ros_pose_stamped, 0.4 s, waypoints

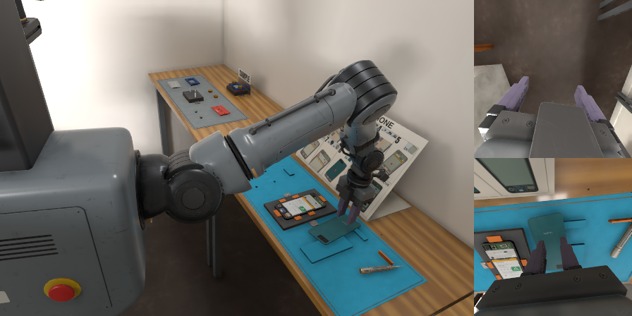R 262 -711 871, -3 7 -100, -94 -35 0, 30. L 463 -22 782, 0 0 -100, 0 -100 0, 94. Base. Camera -428 -226 1572, 82 -17 -55, -19 -98 3
right_pose: {position: {x: 0.2622, y: -0.7110, z: 0.8710}, orientation: {x: -0.820, y: 0.571, z: 0.031, w: 0.022}}
right_gripper: {position: 0.0297}
left_pose: {position: {x: 0.4632, y: -0.0219, z: 0.7816}, orientation: {x: 1.000, y: 0.000, z: 0.000, w: 0.000}}
left_gripper: {position: 0.0940}
base: {forward: 0.0000, left: 0.0000, turn_left: 0.000}

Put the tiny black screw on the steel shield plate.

right_pose: {position: {x: 0.2157, y: -0.7901, z: 0.8610}, orientation: {x: -0.838, y: 0.541, z: 0.055, w: 0.036}}
right_gripper: {position: 0.0126}
left_pose: {position: {x: 0.4630, y: -0.0222, z: 0.7816}, orientation: {x: 1.000, y: 0.000, z: 0.000, w: 0.000}}
base: {forward: 0.0002, left: 0.0000, turn_left: 0.000}
